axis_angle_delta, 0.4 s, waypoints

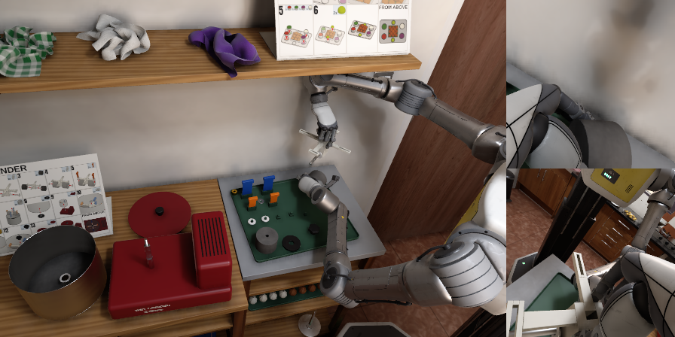R 647 -161 1103, -2 0 -100, -89 46 2, 18, tips 15 28 133, 18 77 135, 7 48 68, -11 46 60. L 653 -188 870, 10 -81 -57, -99 -13 1, 73, tips 11 -7 134, 25 -97 139, 6 -94 136, -11 -46 60. Base. Camera 176 842 1915, 46 -58 -67, -74 -67 7

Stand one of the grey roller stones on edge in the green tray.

right position: 0.0 0.0 0.1; rotation: -0.99 -0.13 0.02 0.1; gripper: 0.4; thumb: 1.0 4.1 -1.8; index: 0.5 -4.3 -1.9; middle: 0.0 0.0 0.0; ring: 0.0 -0.1 0.1
left position: 0.0 0.0 -0.1; rotation: 0.34 -0.81 0.47 0.2; gripper: 7.7; thumb: 0.0 0.3 0.0; index: 0.0 -0.1 0.0; middle: 0.0 -0.4 0.0; ring: 0.0 0.0 0.0
base: 0.0 0.0 0.0
